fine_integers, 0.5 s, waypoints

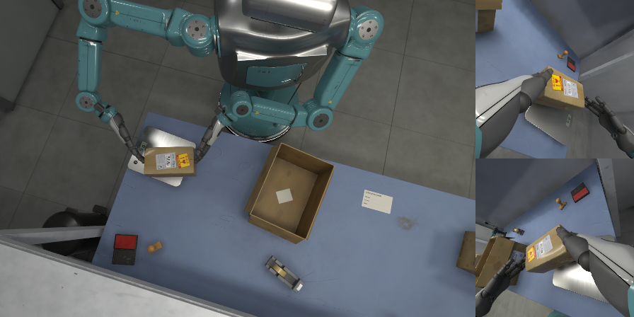R 351 -454 177, 6 97 -22, 81 -18 -56, 30, tips 55 104 74, 27 144 97, 5 154 101. L 359 -322 175, -14 -97 -20, -82 1 57, 29, tips 55 -104 74, 27 -143 97, 4 -153 102. Camera 665 -159 1128, -21 1 -98, 7 100 -1
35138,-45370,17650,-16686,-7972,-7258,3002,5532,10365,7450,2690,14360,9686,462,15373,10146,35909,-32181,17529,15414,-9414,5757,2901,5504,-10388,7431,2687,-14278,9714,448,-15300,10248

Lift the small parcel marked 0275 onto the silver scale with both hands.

30298,-48039,14093,-16885,-7248,-8020,1476,5579,10344,7453,2902,13656,10378,658,14573,10946,32458,-35915,14166,13651,-10947,4289,1372,5509,-10383,7433,2988,-13483,10506,573,-14676,10841
